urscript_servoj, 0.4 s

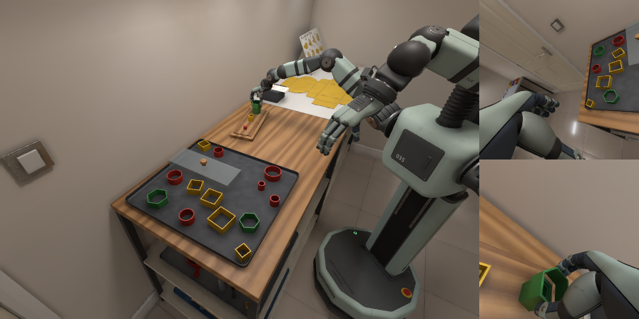R joints 148 44 -45 68 8 -22 3, 370 -755 938, 0 0 -100, 35 -94 0, 48, tips 13 9 105, 20 69 105, 5 69 105, -8 36 48. L joints 156 -1 55 62 73 -42 -30, 519 40 1225, 0 0 -100, -100 0 0, 81, tips 13 10 103, 18 -89 104, 3 -89 105, -11 -90 102. Torso joints 652. Base. Camera 895 395 1547, -27 -73 -63, -94 35 0
servoj([2.5868, 0.7709, -0.7921, 1.1895, 0.1433, -0.3904, 0.0598]) # right
rq_move(104) # right
set_thumb([0.013, 0.009, 0.105]) # right
set_index([0.020, 0.069, 0.105]) # right
set_middle([0.005, 0.069, 0.105]) # right
set_ring([-0.008, 0.036, 0.048]) # right
servoj([2.7198, -0.0242, 0.9570, 1.0734, 1.2674, -0.7324, -0.5186]) # left
rq_move(0) # left
set_thumb([0.013, 0.010, 0.103]) # left
set_index([0.018, -0.089, 0.104]) # left
set_middle([0.003, -0.089, 0.105]) # left
set_ring([-0.011, -0.090, 0.102]) # left
set_torso([0.652])
set_base([0.000, 0.000, 0.0000])

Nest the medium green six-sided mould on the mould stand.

servoj([2.5709, 0.7832, -0.7820, 1.1933, 0.1403, -0.3701, 0.0634]) # right
rq_move(151) # right
set_thumb([0.013, 0.020, 0.104]) # right
set_index([0.019, 0.064, 0.105]) # right
set_middle([0.005, 0.063, 0.104]) # right
set_ring([-0.008, 0.037, 0.047]) # right
set_base([0.000, 0.000, 0.0001])
